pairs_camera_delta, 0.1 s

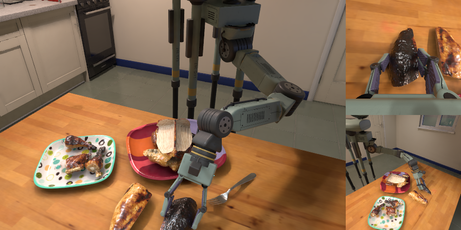R 20 248 629, -35 93 -7, -91 -33 26, 67. Camera 573, 0 -84 -54

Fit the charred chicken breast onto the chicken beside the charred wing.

position x=-1 y=-13 z=-5 rotation rx=+0.5 ry=-1.0 rz=+0.6 grip=-9
